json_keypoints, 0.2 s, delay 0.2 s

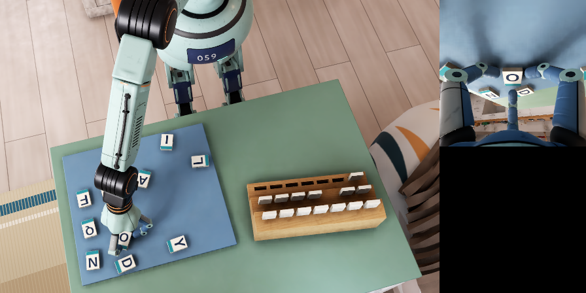R 575 -358 16, 27 -15 -95, 84 53 15, 46, tips 0 -31 133, 27 15 133, -27 16 133. Base. Camera 939 -200 1291, -39 10 -91, 26 97 0
{"arm": {"points": [542.2, -339.5, 130.0, 547.2, -375.5, 10.9, 602.8, -340.5, 21.2], "thumb": [0.0, -31.4, 133.0], "index": [26.7, 15.2, 132.9], "middle": [-27.3, 15.9, 133.0]}, "base": [0.0, 0.0, 0.000]}

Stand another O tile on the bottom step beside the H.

{"arm": {"points": [542.1, -339.5, 128.6, 554.2, -371.1, 10.8, 595.8, -344.9, 18.5], "thumb": [0.0, -20.4, 133.0], "index": [17.7, 10.2, 132.9], "middle": [-17.3, 9.9, 133.0]}, "base": [-0.1, 0.1, 0.000]}
